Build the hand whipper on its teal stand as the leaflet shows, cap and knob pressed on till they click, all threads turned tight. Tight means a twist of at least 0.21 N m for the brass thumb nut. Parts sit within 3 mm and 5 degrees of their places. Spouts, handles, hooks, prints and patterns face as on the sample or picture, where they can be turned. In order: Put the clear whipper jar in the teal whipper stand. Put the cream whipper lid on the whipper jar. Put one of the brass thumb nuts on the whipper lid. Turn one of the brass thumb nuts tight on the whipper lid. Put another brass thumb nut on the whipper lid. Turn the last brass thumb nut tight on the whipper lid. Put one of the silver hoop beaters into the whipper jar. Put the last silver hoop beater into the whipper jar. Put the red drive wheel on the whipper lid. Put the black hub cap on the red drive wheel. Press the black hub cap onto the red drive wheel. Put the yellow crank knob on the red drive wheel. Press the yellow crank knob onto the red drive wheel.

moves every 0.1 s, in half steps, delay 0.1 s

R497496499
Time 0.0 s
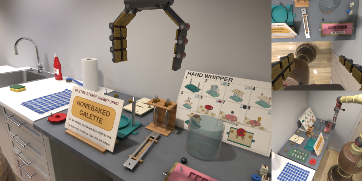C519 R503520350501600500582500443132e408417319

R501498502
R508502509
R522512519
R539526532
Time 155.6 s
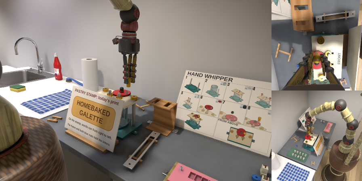C519 R490554448500600500442500419021e434428380

hold
R503498498
hold
R502498496
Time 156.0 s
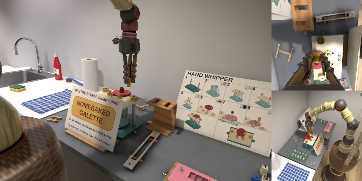C519 R490554448500600500442500419021e434429381

hold
hold
hold
R494498502
R489502505
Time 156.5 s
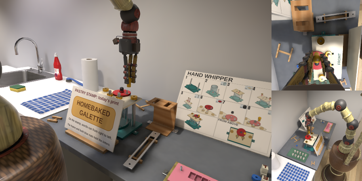C519 R491554448500600500442500419021e434429381

R487508506
R491512504
R496512501
R499510498
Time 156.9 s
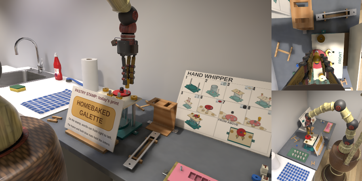C519 R488557450500600500442500418021e434429382

R499510496
R499510496
R499508496
R501506497
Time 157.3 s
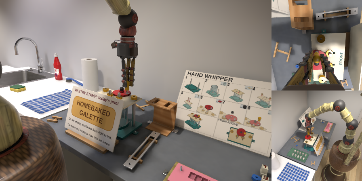C519 R488559449500600500442500419021e434430383

hold
R499500498
hold
hold
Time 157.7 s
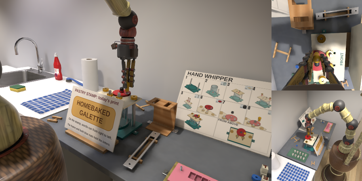C519 R488560450500600500442500419021e435430383

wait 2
R501502497
R501508497
R501512497
R501510497
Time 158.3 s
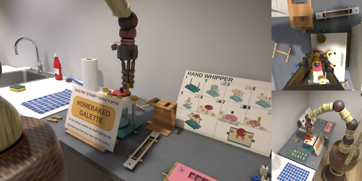C519 R488562450500600500442500419021e435431384

hold
R499500496
hold
hold
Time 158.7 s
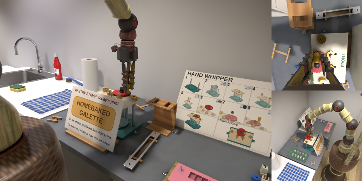C519 R488563449500600500442500419021e436431384

hold
R499498498500500500516
hold
hold
hold
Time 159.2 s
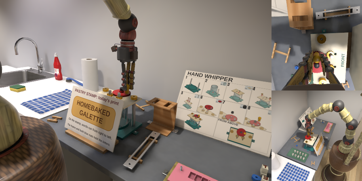C519 R488563450500600500442500419023e436431384

hold
R501496497
hold
hold
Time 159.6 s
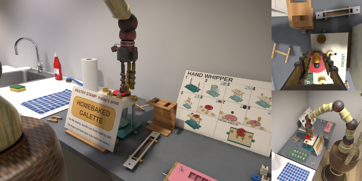C519 R488563450500600500442500419038e436431384

R501488497
R501478497
R501464497
R499460498
R502464499
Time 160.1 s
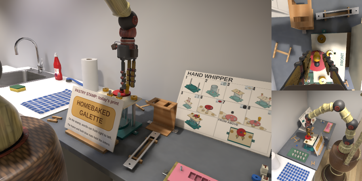C519 R488559449500600500442500419037e434430382

R504476502
R504486502
R503494501
hold
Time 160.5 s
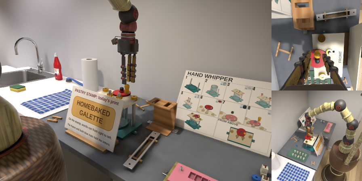C519 R489555450500600500442500419037e434429382

R499498496500500500463
hold
hold
hold
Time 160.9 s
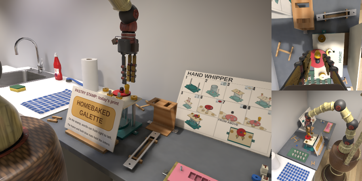C519 R489555450500600500442500419037e434429382

hold
hold
hold
hold
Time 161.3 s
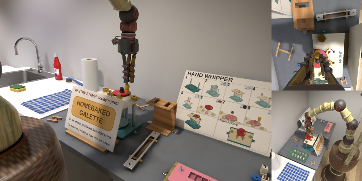C519 R489555450500600500442500419007e434429382

hold
hold
hold
R501502497
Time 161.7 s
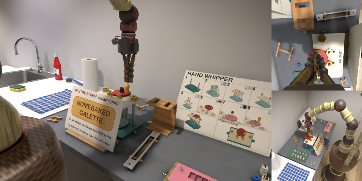C519 R489555450500600500442500419000e434429382

R501508497
R499510496
R499510498
hold
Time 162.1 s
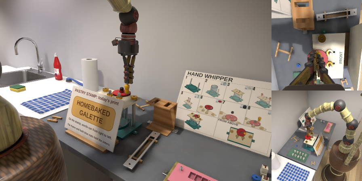C519 R489557450500600500442500419000e434430383

hold
hold
R499498496
hold
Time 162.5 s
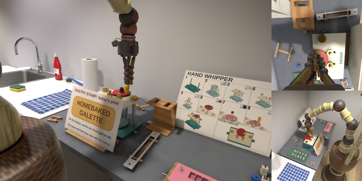C519 R489557450500600500442500419000e434430383

R501500497
R499502498
hold
hold
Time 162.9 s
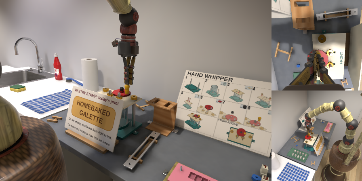C519 R489557450500600500442500419000e435430383

R501508497
R501512497
R498518497
R498524497
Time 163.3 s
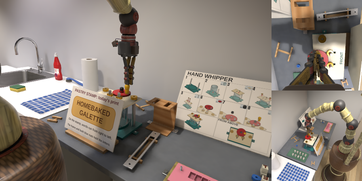C519 R489557450500600500442500418000e435430383

R498530497
R498534497
hold
hold
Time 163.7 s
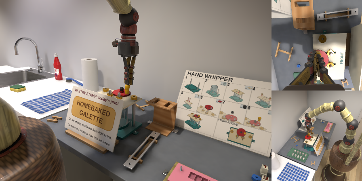C519 R489557450500600501442501418000e436431384

R497538495
R497544495
R495548493
R495552493
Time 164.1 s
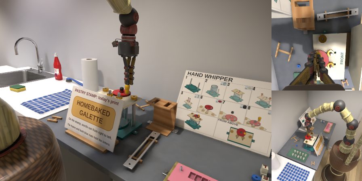C519 R489558450500600501442501418000e436431384

R495552496
hold
hold
R495544496
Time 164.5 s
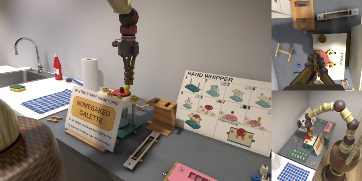C519 R489558450500600501442501418000e436431384

R495532496
R495516496
R495498496
R497486495
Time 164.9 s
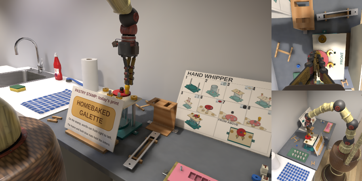C519 R489558450500600500442500418000e435430384

R497478495
hold
hold
R499496496
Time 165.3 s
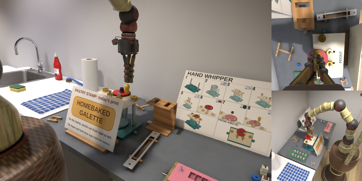C519 R489555450500600500442500418000e434429382

hold
hold
hold
R498498497
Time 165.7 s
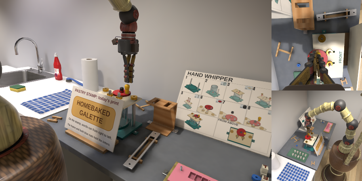C519 R489555450500600500442500419000e434429382

hold
R498498497
hold
hold
R501488497
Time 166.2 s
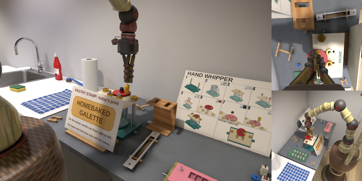C519 R489555450500600500442500419000e434429382

R501474497
R501450497
R499430496500500500540
R501414497500500500540
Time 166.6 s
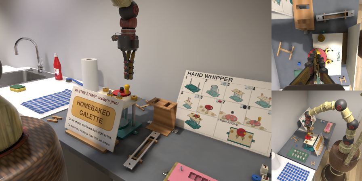C519 R489547450500600500442500418000e431427379

R501408497500500500540
R501412497500500500540
R502420499500500500540
R500442500498500501540
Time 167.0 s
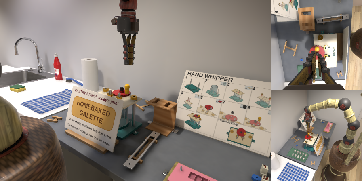C519 R489530450500600501442501418013e427423374

R500462500498500501540
R501484497500500500540
R501492497500500500540
R499496496500500500540
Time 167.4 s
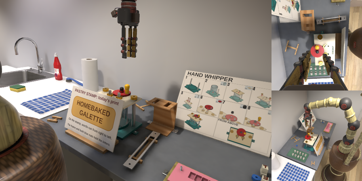C519 R489525450500600500442500418048e427422373

R499496496500500500532
hold
hold
hold
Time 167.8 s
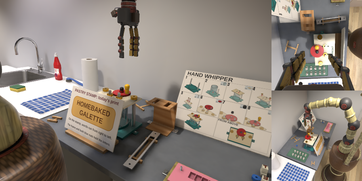C519 R489525450500600500442500418080e427422373

hold
hold
hold
hold
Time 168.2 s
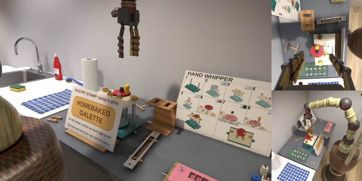C519 R489525450500600500442500418080e427422373

hold
hold
hold
hold
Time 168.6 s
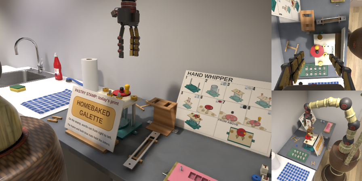C519 R489525450500600500442500418080e427422373

done
